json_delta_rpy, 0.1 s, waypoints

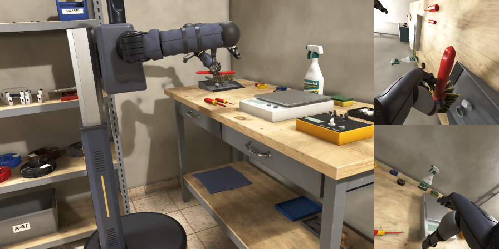R 520 -65 1125, 32 -11 -94, 88 -32 34, 96, tips 15 -12 123, 21 106 124, 4 106 125, -13 107 122, -28 104 102. L 704 411 1015, 64 13 -76, 0 98 18, 30, tips 16 -24 124, 22 -69 126, 5 -68 125, -12 -58 120, -28 -64 109. Camera -169 -1309 1254, 34 89 -29, 93 -37 -6

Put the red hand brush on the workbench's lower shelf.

{"right": {"position": {"x": -0.4, "y": 0.2, "z": -0.2}, "rotation": {"roll": 0.2, "pitch": 0.4, "yaw": 0.3}}, "left": {"position": {"x": -0.1, "y": -5.0, "z": 16.8}, "rotation": {"roll": -0.1, "pitch": -0.2, "yaw": 0.0}, "grip": 0.16, "thumb": {"thumb_x": 3.1, "thumb_y": -40.0, "thumb_z": -17.0}, "index": {"index_x": -2.3, "index_y": 27.1, "index_z": -10.1}, "middle": {"middle_x": 0.1, "middle_y": 15.0, "middle_z": -6.2}, "ring": {"ring_x": 0.0, "ring_y": -0.6, "ring_z": 0.9}, "little": {"little_x": 0.2, "little_y": -0.2, "little_z": 0.0}}}
